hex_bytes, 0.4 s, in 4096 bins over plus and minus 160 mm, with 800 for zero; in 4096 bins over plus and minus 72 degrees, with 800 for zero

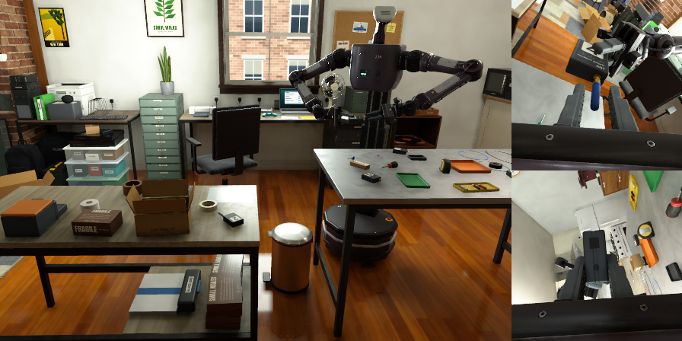R 534 404 1948, 75 4 -66, 11 98 19, 24. L 634 392 1939, -94 28 22, 4 -51 86, 28. Base. Camera 710, 0 34 94, 100 -1 0

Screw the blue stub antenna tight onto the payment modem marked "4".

804801801800800800FFF7E97F77F97808EC35FBF7800800800
